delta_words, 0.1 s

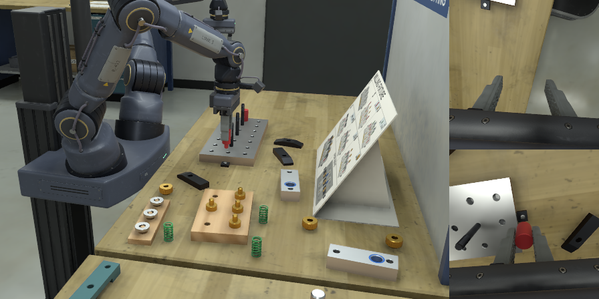R 11 463 1247, -1 100 -1, -25 -1 -97, 23. L -17 336 1750, -1 100 0, -100 -1 10, 61. Base. Camera 559, 1 38 93, 100 -1 0

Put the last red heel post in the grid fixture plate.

R right 5 down 11 away 37 tipaway 0 close 13 L right 0 tipaway 0 B500500500
